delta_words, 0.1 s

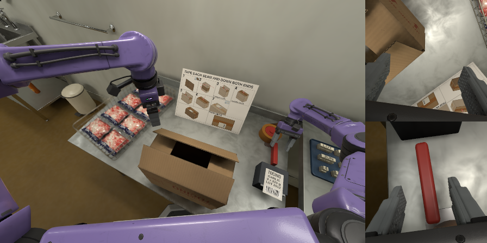R 501 657 319, -22 82 -53, -92 0 38, 59. L -102 375 316, 0 100 0, -26 0 97, 94. Base. Head -4 54. Camera 734, 0 81 59, 100 0 0

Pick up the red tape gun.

R down 20 L right 0 B500500500
